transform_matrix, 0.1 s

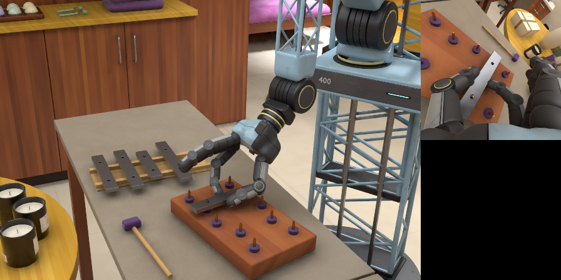R 686 -59 81, 79 -17 -59, 12 -90 42, 104, tips 0 -37 176, 30 90 178, 0 90 178, -30 1 172. Camera 1542 513 682, -74 -52 -43, -57 82 0
matrix: 0.607 0.117 0.786 0.686 0.399 -0.900 -0.174 -0.059 0.688 0.419 -0.593 0.081; gripper: 0.104; thumb: 0.000 -0.037 0.176; index: 0.030 0.090 0.178; middle: 0.000 0.090 0.178; ring: -0.030 0.001 0.172

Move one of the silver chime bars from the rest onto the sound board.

matrix: 0.607 0.118 0.786 0.686 0.397 -0.902 -0.171 -0.057 0.689 0.416 -0.594 0.081; gripper: 0.085; thumb: 0.000 -0.027 0.173; ring: -0.030 0.016 0.179
